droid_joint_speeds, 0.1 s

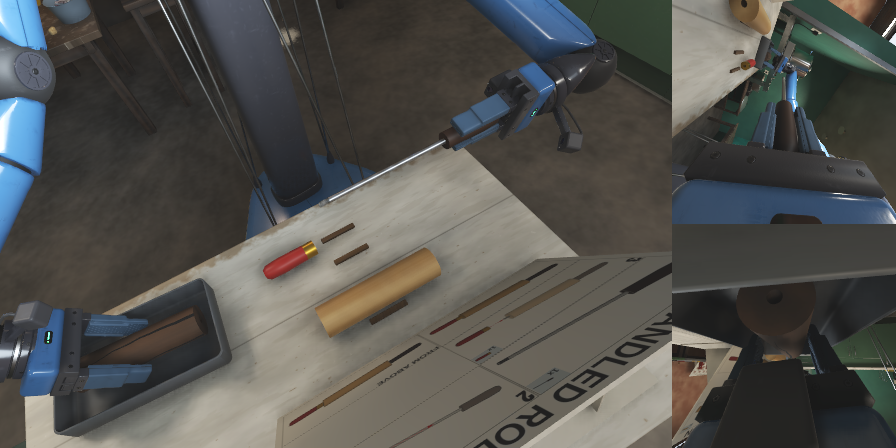R joints 47 27 47 36 -98 45, 462 -435 35, 19 65 -74, -98 14 -14, 64. L joints 13 22 44 82 -106 168, 498 96 136, -8 -100 -1, 24 -3 97, 26. Torso joints 759. Base. Camera 779 -218 541, -53 19 -83, 53 84 -14

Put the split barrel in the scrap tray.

[0.00, 0.00, 0.00, 0.00, 0.00, 0.00, 0.32, 0.00, 0.00, 0.00, 0.00, 0.00, 0.00, 1.00, 0.000, 0.000, 0.000, 0.00]
